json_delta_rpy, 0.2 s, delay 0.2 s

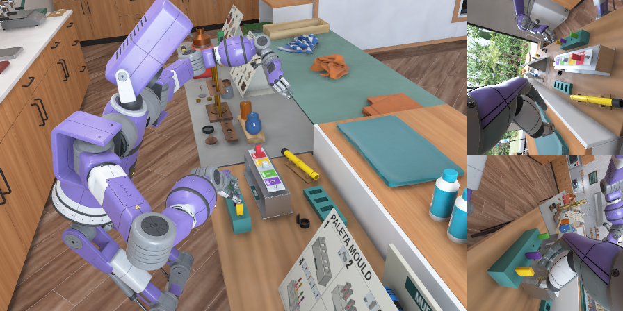R 375 32 137, 52 27 -81, -45 90 1, 22, tips 15 28 125, 23 66 126, 7 65 125, -10 40 66. L 487 501 292, 64 0 -77, 0 100 0, 16, tips 15 -25 125, 15 -69 125, 6 -43 74, -10 -40 66. Base. Camera 658 -947 926, -23 82 -53, 97 23 -8

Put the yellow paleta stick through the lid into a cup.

{"right": {"position": {"x": 0.0, "y": -0.1, "z": -3.1}}}
